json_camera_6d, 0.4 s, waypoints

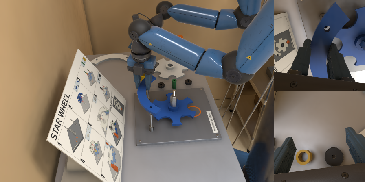R -9 -175 1205, -56 73 39, -27 -61 75, 90. L 24 -23 1003, 7 76 65, 95 16 -28, 31. Base. Camera 1611, -7 -76 -65
{"right": {"position": [-0.009, -0.175, 1.205], "rotation": [-0.781, -0.318, -0.538, -0.268, -0.607, 0.748], "gripper": 0.090}, "left": {"position": [0.024, -0.023, 1.003], "rotation": [0.318, -0.630, 0.709, 0.946, 0.158, -0.284], "gripper": 0.031}, "base": [0.000, 0.000, 0.000]}

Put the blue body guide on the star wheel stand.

{"right": {"position": [-0.008, -0.175, 1.204], "rotation": [-0.781, -0.318, -0.538, -0.268, -0.607, 0.748], "gripper": 0.090}, "left": {"position": [0.023, -0.013, 1.010], "rotation": [0.318, -0.628, 0.711, 0.946, 0.160, -0.282], "gripper": 0.000}, "base": [0.000, 0.000, 0.000]}
